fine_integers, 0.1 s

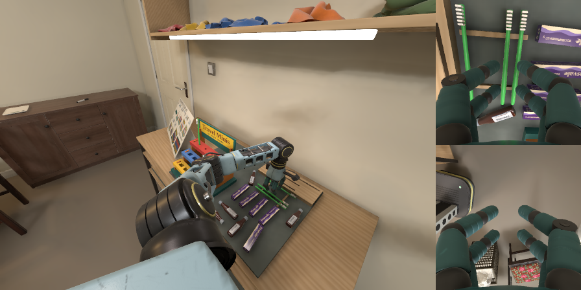R 365 -527 316, 1 -2 -100, 28 -96 2, 24, tips 19 -20 131, 19 20 131, -19 20 131, -19 -20 131. L 489 456 75, 2 -6 -100, -91 -41 1, 20, tips 19 18 131, 19 -18 131, -19 -18 131, -19 18 131. Base. Head 70 34. Camera 83 83 647, 28 78 -56, 94 -34 0
36502,-52663,31577,30923,4340,148,2392,1871,-1998,13066,1857,2014,13116,-1857,1991,13093,-1857,-2030,13056,48905,45573,7496,26023,-16819,787,1997,1874,1803,13145,1857,-1814,13112,-1857,-1791,13069,-1857,1806,13057,0,0,0,12246,5949

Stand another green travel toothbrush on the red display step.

36470,-52674,31579,30931,4341,152,2412,1872,-2001,13063,1857,2024,13111,-1857,1992,13087,-1857,-2088,13057,49583,45183,6645,25764,-17958,37,2048,1873,1801,13147,1857,-1821,13125,-1857,-1795,13064,-1857,1846,13049,2,-7,-3,12241,5949
